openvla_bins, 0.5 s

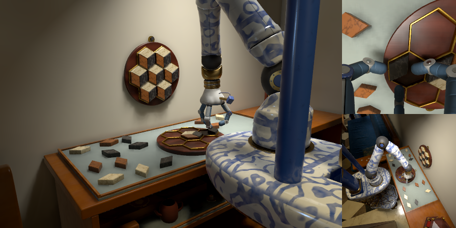R 159 47 1075, 5 97 25, -99 8 -8, 45, tips 0 -31 133, 26 16 133, -26 15 133. Base. Camera 374, -3 -97 -25

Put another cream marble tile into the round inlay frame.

141 122 131 128 137 131 84 128 128 128 128 128 128 128 128 128 128 128 128
